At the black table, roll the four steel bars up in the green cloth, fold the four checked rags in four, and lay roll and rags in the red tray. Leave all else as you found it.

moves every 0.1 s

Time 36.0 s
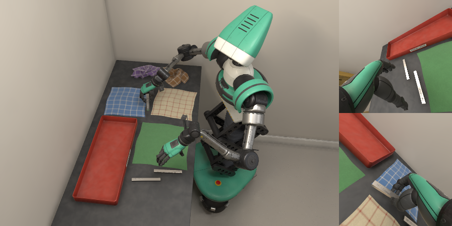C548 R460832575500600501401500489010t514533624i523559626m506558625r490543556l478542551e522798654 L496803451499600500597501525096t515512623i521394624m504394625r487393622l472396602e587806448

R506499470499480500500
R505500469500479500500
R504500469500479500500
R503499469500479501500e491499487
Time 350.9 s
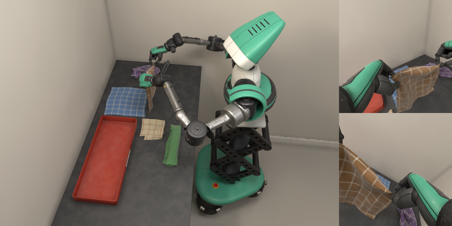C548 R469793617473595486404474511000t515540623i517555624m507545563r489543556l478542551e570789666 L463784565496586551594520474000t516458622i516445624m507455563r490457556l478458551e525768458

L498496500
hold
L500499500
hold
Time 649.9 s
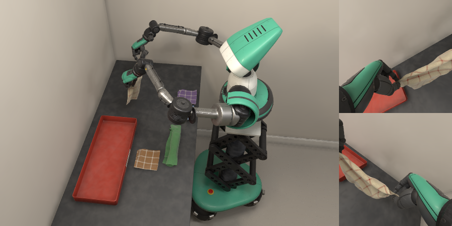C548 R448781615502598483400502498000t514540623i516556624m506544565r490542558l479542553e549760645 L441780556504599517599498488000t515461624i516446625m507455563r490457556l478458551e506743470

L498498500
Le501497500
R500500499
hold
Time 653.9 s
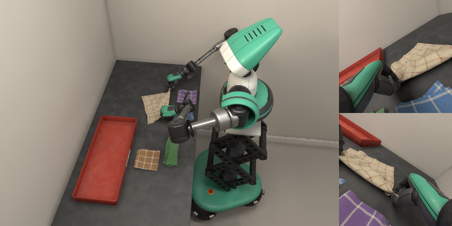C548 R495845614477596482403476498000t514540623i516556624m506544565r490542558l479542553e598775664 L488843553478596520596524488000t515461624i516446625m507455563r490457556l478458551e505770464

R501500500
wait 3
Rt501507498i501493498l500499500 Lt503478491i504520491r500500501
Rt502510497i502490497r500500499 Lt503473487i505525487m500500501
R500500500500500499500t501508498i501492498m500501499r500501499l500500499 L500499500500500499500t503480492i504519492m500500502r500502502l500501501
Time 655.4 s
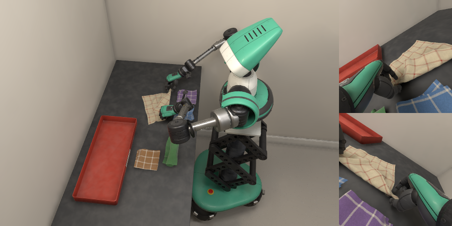C548 R495845614485597482401485498009t515530624i515563626m507544570r490541562l478540556e596775664 L488844553487597519598515488008t515470624i515437626m506456574r490459564l478460558e505769462

R500498502501500495500t500498500i500502500m500500502r500500502l500500502 L500498498499500495500t500501500i500498500r500501501l501500501
R499496503501500494500t500494500i500506500m500500502r500500502 L500497497499500494500t500506500i499494500r500501501
R500494504500500494500t500498500i500502500m500500502l500500501 L499495495499500494500t500501500i499499500
R499490503500499494500t500494500i500506500m500500502r500499501 L499490495499499494500t500506500i500494500l500501501e501489493
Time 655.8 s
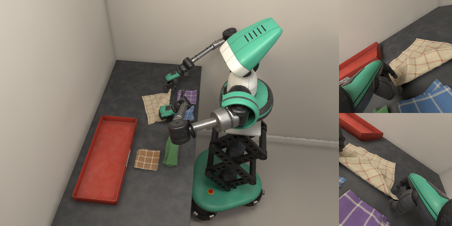C548 R496844615493598483400492498016t515526624i516568625m507544572r490541564l478540558e595775664 L488843552494598518599508488015t515474625i515432626m506456574r490460565l479460559e506768461

R498485502500498495500t500498500i499502500r500499501 L498485495500497494500t500501500i500499500e501487494
R494480500500497496500t500494500i499505500r500499501l501499501 L496480495500496495500t500506500i500494500
R490479499500497496500t500497500i500502500 L494478495500495497500t500501500i500499500
R483482495500497497500t500496500i500504500 L491481497499494498500t500505500i500495500
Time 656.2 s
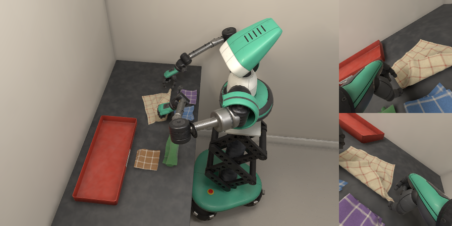C548 R494838615499598482400498496022t515521624i515573625m507544574r490540566l479539559e592774664 L487837550500598518600502492021t515478625i515428626m506456574r490460566l478461560e507763458

R476487491501496498500t500498500i500502500 L489488498499493498500t500501500i500499500
R469493487501495499500t500498500i500502500e467506493 L485494500500492499500t501504500i500496500
R465497486500495500500t500498500i500502500 L483498500500492499500t501501500i500499500
R463499484500495500500 L482499501500492499500t500503500i500498500
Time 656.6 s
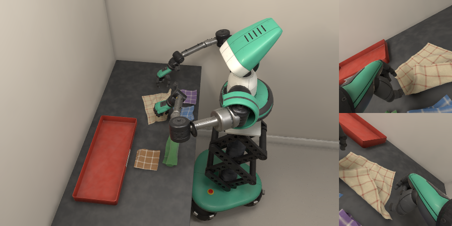C548 R483833611503598483401501489027t515518624i515576625m507544574r490540566l479539560e580776661 L482832550500598517600499503026t515481625i515425626m506456574r490460566l478461560e506762459

R463500484500495500500 L482500500500491500500
R462499484501495500500t500499500 L483499501500491500500i500498500
R463499484500495500500 L483500501500492500500t500501500e497499509
R466499485500496500500 L484500500500493500500e498498507
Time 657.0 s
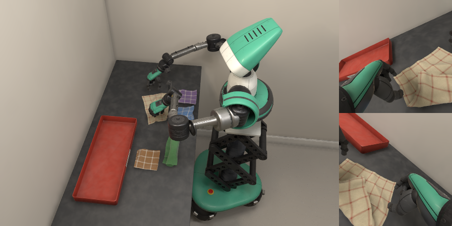C548 R468833604505598483402502482028t515517624i515577625m507544574r490540566l479539560e565780654 L474832550499598517599499515028t515483625i515423626m506456574r490460566l478461560e505762463

R471500487500497500500 L486500500500494500500
R479499491501498501500 L491499500500495500500
R487500494501498501500 L495500500500497500500
L497499500500498500500
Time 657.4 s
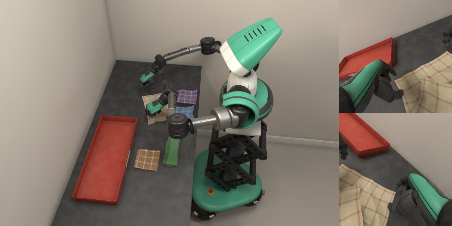C548 R459834600506598484402502478029t515517624i515577625m507544574r490540566l479539560e557781648 L470832550498598517598498522029t515483625i515423626m506456574r490460566l478461560e505762465

R498499499
hold
hold
R501503500t500499500i500501500 L501503500t500501500
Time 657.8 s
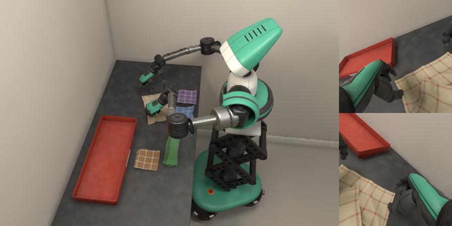C548 R458833600505599484403502478029t515517624i515577625m507544574r490540566l479539560e556781648 L470832550498598517597498523029t515483625i515423626m506456574r490460566l478461560e504762465

R502507500t500498500i500502500 L502506501t500502500i500499500
R503512501 L503512501500499500500
R503516501 L503516502500498500500i500498500
R503519501i500501500 L504520501500498500500t500501500
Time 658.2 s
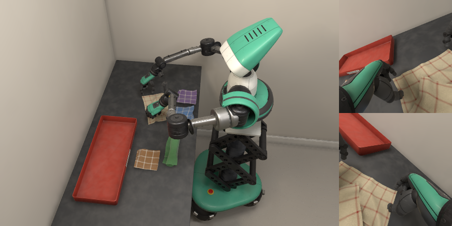C548 R459839601505599484403502478031t515515624i515578625m507544574r490540566l479539560e557783648 L471837551498598517597498524031t515485625i515421626m506456574r490460566l478461560e504765466

R503520500 L504520501500498500500
R503517500 L503518501e499507505
R502513500 L501514501e499504505
R500510500 L500510500
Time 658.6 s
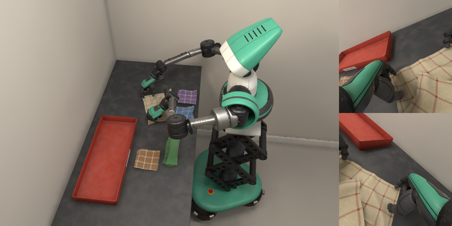C548 R460845601505599484403502478032t515515624i515579625m507544574r490540566l479539560e557785647 L471844551497598517597498526032t515485625i515421626m506456574r490460566l478461560e504768469

R500508500 L501508499
R500506500 L501506499
R501504500 L500503500
L500503500
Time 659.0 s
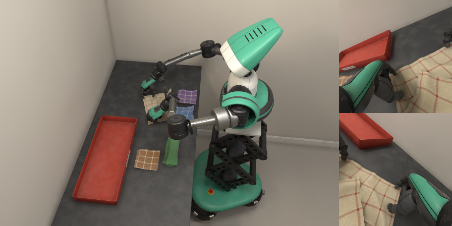C548 R460846601505599484403501478032t515515624i515579625m507544574r490540566l479539560e557786647 L472845551497598517597499526032t515485625i515421626m506456574r490460566l478461560e504769469

R500504500
hold
Rt500499500
hold
Ri500501500 Li500500499
Rt500502500i500499500 Lt500498500i500502500
Rt501505500i501496500 Lt500495500i500505500
Rt501509499i501492499m500500498r500500498l500500498 Lt501490499i501509500m500500497r500500498l501499498
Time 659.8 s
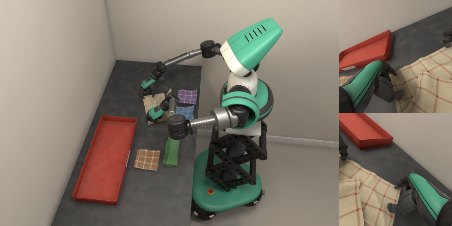C548 R459846600504599484403501478029t515517624i515577625m507544574r490540566l479539559e557786647 L471846551497598517597499526028t515482625i515423625m506456574r490460566l478461560e504769469

Rt501511499i501489499m500500497r500500497 Lt501487498i501514498r500500497
Rt501510499i501490499m500500497r500500497l501500497 Li501511498m500500497r500500497l501499497
Rm500500497r500500497 Lt500496499i500505499m500500497r500500497
Rt500503500i500497500m500500497l501500498 Lt500499500l500500498
